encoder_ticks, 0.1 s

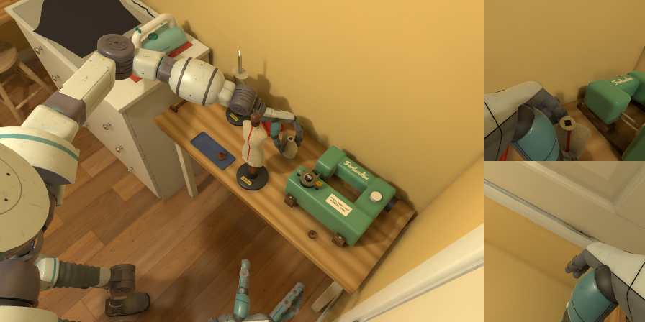R joints 27 17 -9 136 19 -31 95, 641 -81 1022, 50 86 12, 86 -50 1, 119, tips 21 -14 152, 30 130 154, 6 130 155. L joints 86 73 -72 96 -114 27 -112, 802 441 828, 24 -55 -80, -91 -41 1, 47, tips 21 -22 153, 34 -86 155, 9 -93 154. Torso joints 393. Base. Camera 544 -291 1930, 6 52 -85, 99 -10 0
2350,2240,1946,3592,2265,1690,3126,119,21,-14,152,30,130,154,6,130,155,3023,2881,1232,3136,748,2351,778,47,21,-22,153,34,-86,155,9,-93,154,393,0,0,2048

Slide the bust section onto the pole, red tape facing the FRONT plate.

2350,2240,1946,3593,2266,1690,3126,119,21,-14,152,30,130,154,6,130,155,3025,2887,1237,3145,738,2365,797,33,23,-42,150,33,-76,153,8,-83,152,393,0,0,2048
